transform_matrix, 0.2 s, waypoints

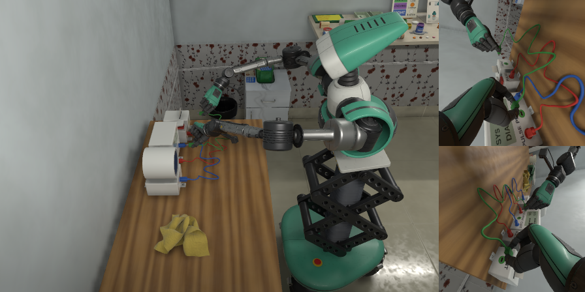R 627 -305 89, 64 -5 -76, 7 100 0, 4, tips 15 33 124, 16 60 125, 7 45 62, -10 43 56, -22 42 51. L 659 -61 88, 64 4 -76, -5 100 1, 4, tips 15 -34 124, 16 -60 126, 7 -45 63, -10 -43 56, -22 -41 51. Base. Camera 492 1190 1074, 3 -78 -62, -100 -2 -4
right matrix: -0.763 0.071 0.643 0.627 0.054 0.997 -0.046 -0.305 -0.644 0.000 -0.765 0.089; gripper: 0.004; thumb: 0.015 0.033 0.124; index: 0.016 0.060 0.125; middle: 0.007 0.045 0.062; ring: -0.010 0.043 0.056; little: -0.022 0.042 0.051
left matrix: -0.762 -0.054 0.645 0.659 -0.037 0.998 0.041 -0.061 -0.646 0.008 -0.763 0.088; gripper: 0.004; thumb: 0.015 -0.034 0.124; index: 0.016 -0.060 0.126; middle: 0.007 -0.045 0.063; ring: -0.010 -0.043 0.056; little: -0.022 -0.041 0.051
base: 0.000 0.000 0.000

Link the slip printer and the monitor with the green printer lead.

right matrix: -0.764 0.014 0.645 0.639 0.011 1.000 -0.008 -0.304 -0.645 0.001 -0.764 0.089; gripper: 0.000; thumb: 0.018 0.040 0.122; index: 0.017 0.052 0.123; ring: -0.011 0.043 0.055; little: -0.021 0.041 0.052
left matrix: -0.764 0.009 0.645 0.672 0.011 1.000 -0.001 -0.060 -0.645 0.006 -0.764 0.089; gripper: 0.000; thumb: 0.017 -0.047 0.120; index: 0.018 -0.046 0.121; little: -0.021 -0.041 0.052
